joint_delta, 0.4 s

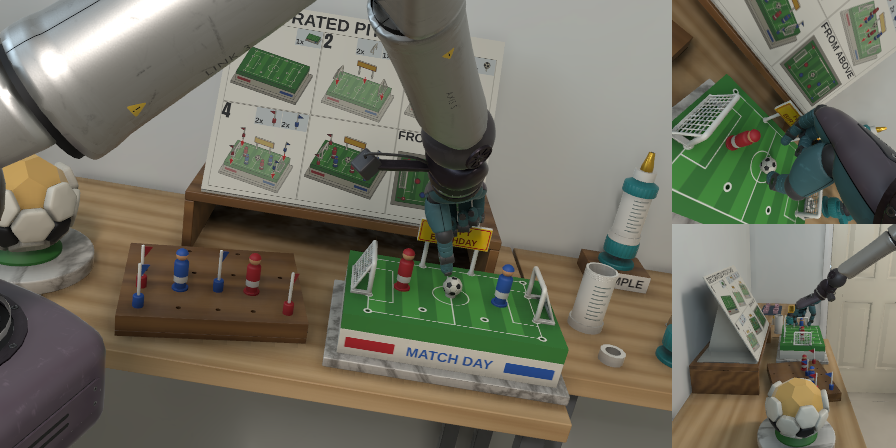R joints 54 52 34 86 -3 12 -59, 629 -269 132, 13 -22 -97, 95 29 6, 25, tips 15 20 125, 15 74 125, 6 44 71, -10 41 62, -21 40 57. Torso joints 716. Camera -269 -376 540, 88 25 -40, 34 -93 15

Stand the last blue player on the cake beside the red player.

R461404506639520465548500t500499500i500501500m500500503r500500503l500499502
